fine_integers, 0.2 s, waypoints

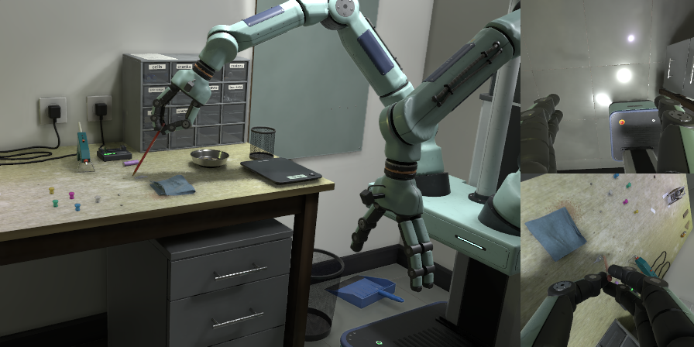R 736 -510 151, 50 -23 -84, 62 -57 53, 0, tips 0 -8 176, 15 10 177, -15 3 175. L 580 235 34, 0 0 -100, 0 -100 0, 152, tips 0 92 177, 15 -91 178, -15 -91 178. Camera 1405 999 532, -53 -80 -29, -84 54 6
73553,-51030,15055,24010,11250,5157,0,0,-817,17597,1517,1034,17728,-1517,269,17513,58046,23490,3433,-31416,13,-7,15230,0,9204,17656,1517,-9062,17800,-1517,-9062,17800

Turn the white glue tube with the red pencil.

73489,-51141,14583,23942,11440,5208,0,0,565,16936,1517,-1022,16666,-1517,-437,17171,58056,23502,3421,-31415,7,-2,15230,0,9205,17655,1517,-9064,17799,-1517,-9063,17799
